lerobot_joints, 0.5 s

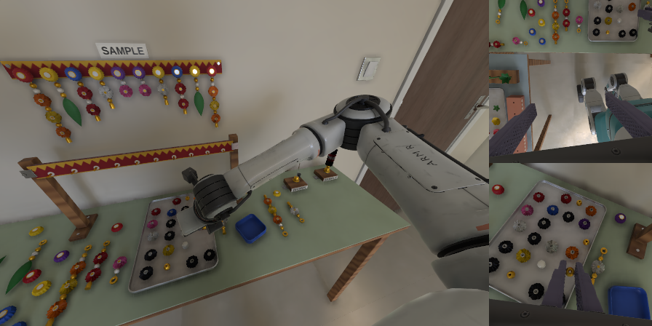R joints 103 27 -111 118 -119 68 -89, 486 -60 84, 50 8 -86, 15 -99 0, 16. L joints 1 129 44 116 -34 103 -132, 260 267 378, 0 0 -100, 0 -100 0, 128. Torso joints 303. Head -26 33. Camera 150 -38 511, 75 -36 -55, -43 -90 0
{"right_j1.pos": 103.0, "right_j2.pos": 26.7, "right_j3.pos": -111.5, "right_j4.pos": 117.7, "right_j5.pos": -118.6, "right_j6.pos": 68.3, "right_j7.pos": -89.2, "right_grip.pos": 13, "left_j1.pos": 1.1, "left_j2.pos": 128.5, "left_j3.pos": 43.8, "left_j4.pos": 115.6, "left_j5.pos": -34.5, "left_j6.pos": 103.4, "left_j7.pos": -131.6, "left_grip.pos": 100, "t1.pos": 302.5, "pan.pos": -25.5, "tilt.pos": 33.4}

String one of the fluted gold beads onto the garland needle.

{"right_j1.pos": 112.3, "right_j2.pos": 43.5, "right_j3.pos": -108.7, "right_j4.pos": 121.3, "right_j5.pos": -107.9, "right_j6.pos": 72.0, "right_j7.pos": -99.9, "right_grip.pos": 12, "left_j1.pos": 1.1, "left_j2.pos": 128.5, "left_j3.pos": 43.8, "left_j4.pos": 115.7, "left_j5.pos": -34.5, "left_j6.pos": 103.4, "left_j7.pos": -131.6, "left_grip.pos": 100, "t1.pos": 302.5, "pan.pos": -25.4, "tilt.pos": 33.4}
